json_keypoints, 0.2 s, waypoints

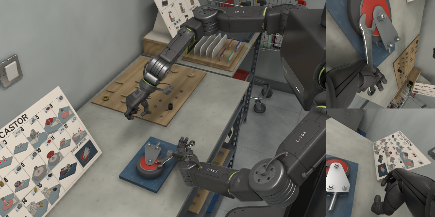R 625 -82 141, 0 0 -100, 90 43 0, 15, tips 14 20 91, 14 59 91, 5 36 62, -9 34 56, -18 33 50. L 459 -16 86, -21 -95 23, -28 28 92, 0, tips 13 -59 95, 19 -41 104, 4 -32 100, -8 -36 47, -18 -36 43. Base. Camera 580 904 938, -4 -79 -61, -100 5 0
{"right": {"points": [625.2, -81.7, 261.2, 609.6, -89.3, 141.2, 641.2, -74.3, 141.2], "thumb": [14.2, 19.9, 90.7], "index": [14.0, 58.7, 91.5], "middle": [5.1, 36.2, 62.0], "ring": [-8.8, 33.5, 55.5], "little": [-18.1, 32.6, 50.0]}, "left": {"points": [483.5, 97.9, 58.8, 456.0, -13.4, 95.5, 461.6, -19.1, 77.1], "thumb": [13.1, -59.4, 95.3], "index": [19.3, -40.5, 103.9], "middle": [4.1, -31.8, 100.1], "ring": [-8.5, -35.8, 46.8], "little": [-18.2, -35.5, 43.0]}, "base": [0.0, 0.0, 0.000]}

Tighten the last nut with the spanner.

{"right": {"points": [625.8, -82.9, 261.0, 609.3, -90.6, 141.1, 641.7, -75.3, 141.0], "thumb": [13.4, 20.1, 90.5], "index": [14.0, 58.9, 91.5], "middle": [5.2, 36.2, 62.1], "ring": [-8.8, 33.6, 55.5], "little": [-17.9, 32.6, 50.0]}, "left": {"points": [495.5, 92.1, 63.6, 452.4, -14.6, 99.1, 457.7, -21.0, 80.5], "thumb": [13.3, -42.3, 102.7], "index": [19.8, -43.5, 104.3], "middle": [5.3, -39.0, 104.1], "ring": [-8.4, -34.8, 49.4], "little": [-18.1, -34.5, 45.0]}, "base": [-0.1, 0.0, 0.000]}
